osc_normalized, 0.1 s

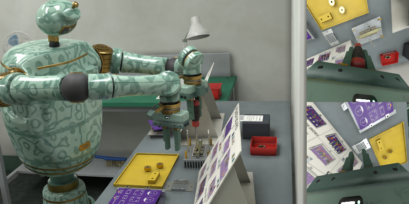R 545 6 174, -1 -1 -100, -100 -7 1, 25. L 508 224 209, 1 1 -100, 19 98 1, 29. Base. Camera 1336 -1172 754, -56 78 -29, 82 56 -8

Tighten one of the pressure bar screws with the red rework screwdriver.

[0.000, 0.000, 0.000, 0.000, 0.000, 0.000, 0.54, 0.000, 0.000, 0.000, -0.005, 0.002, -0.348, 0.65, 0.000, 0.000, 0.000]
